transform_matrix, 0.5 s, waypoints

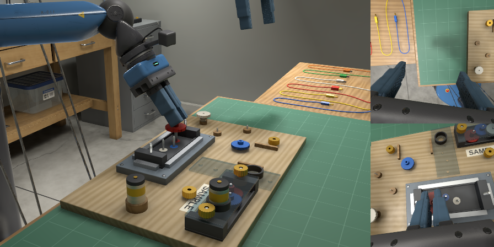R 422 -185 84, 56 -21 -80, -36 -93 -1, 10. L 592 110 230, 19 -10 -98, -59 -80 -3, 94. Base. Camera 501 -938 370, -8 93 -37, 100 8 0
right matrix: 0.748 -0.356 0.560 0.422 -0.288 -0.935 -0.209 -0.185 0.598 -0.005 -0.802 0.084; gripper: 0.010
left matrix: 0.782 -0.594 0.188 0.592 -0.585 -0.804 -0.105 0.110 0.214 -0.028 -0.977 0.230; gripper: 0.094
base: 0.000 0.000 0.000

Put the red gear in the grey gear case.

right matrix: 0.748 -0.356 0.560 0.423 -0.289 -0.934 -0.209 -0.185 0.597 -0.005 -0.802 0.078; gripper: 0.008
